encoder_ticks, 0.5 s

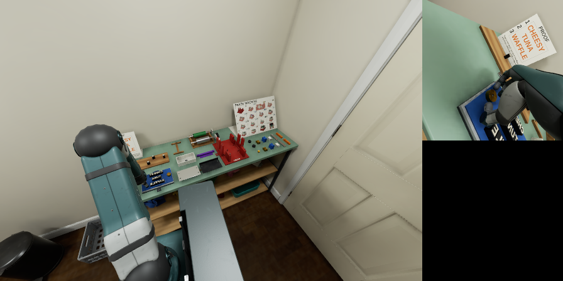R joints 75 41 123 -22 -18, 191 -488 18, -17 -10 -98, 48 -88 1, 22, tips 16 21 107, 17 72 108, 7 43 74. Torso joints 637. Base. Head -105 41. Camera -82 92 797, -20 -73 -66, -97 26 0
2906,2513,3442,1796,1844,22,16,21,107,17,72,108,7,43,74,637,0,0,2048,852,2518

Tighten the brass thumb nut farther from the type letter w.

2902,2515,3446,1779,1778,20,17,24,106,17,69,107,7,43,75,637,0,0,2048,852,2518
